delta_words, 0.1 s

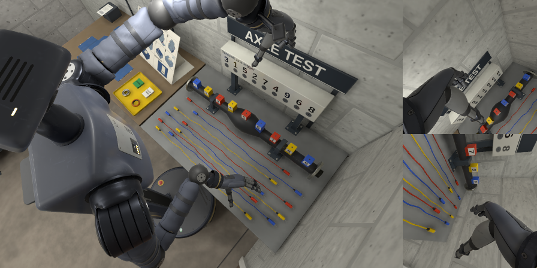R 48 860 102, 39 67 -63, 85 0 52, 96, tips 15 -12 123, 21 106 124, 4 106 125, -13 107 122, -28 104 102. L 138 449 431, 0 100 0, -88 0 -47, 90, tips 15 12 123, 19 -106 124, 4 -80 121, -13 -89 122, -27 -96 106. Base. Camera 1027, -13 91 40, 99 14 0

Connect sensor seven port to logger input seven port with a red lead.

R right 1 away 1 L right 1 away 1 close 18i496500500m502537458r503549452l506557468 B500500500
